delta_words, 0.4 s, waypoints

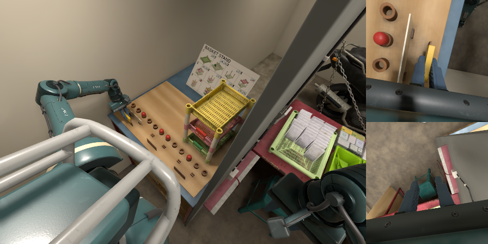R 232 425 54, 0 100 0, -59 0 81, 32. L -284 831 614, 25 93 -25, -71 0 -71, 9. Base. Camera 897, 4 82 58, 100 -5 0

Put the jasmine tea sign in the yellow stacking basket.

R near 1 L right 84 up 131 near 38 tipaway 0 close 9 B500500500
